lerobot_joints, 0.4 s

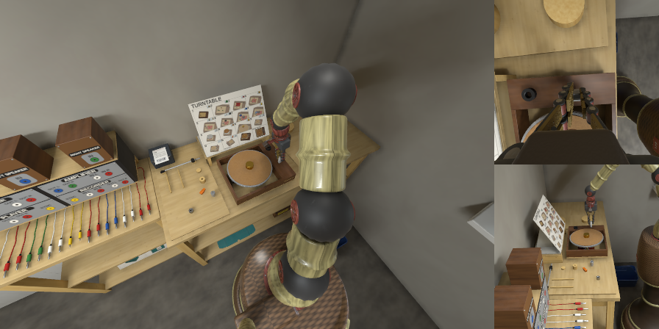R joints 23 21 18 103 -18 35 80, 536 -266 130, 0 -19 -98, -100 -2 1, 13. Torso joints 277. Base. Camera 46 158 900, 54 -24 -80, -41 -91 0
{"j1.pos": 23.0, "j2.pos": 21.4, "j3.pos": 17.7, "j4.pos": 102.6, "j5.pos": -17.5, "j6.pos": 35.2, "j7.pos": 79.9, "grip.pos": 10, "t1.pos": 277.0, "forward.pos": 0.0, "left.pos": 0.0, "turn_left.pos": 0.0}

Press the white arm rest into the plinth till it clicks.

{"j1.pos": 22.9, "j2.pos": 21.8, "j3.pos": 18.0, "j4.pos": 102.4, "j5.pos": -17.8, "j6.pos": 34.6, "j7.pos": 80.3, "grip.pos": 0, "t1.pos": 277.0, "forward.pos": 0.0, "left.pos": 0.0, "turn_left.pos": 0.0}
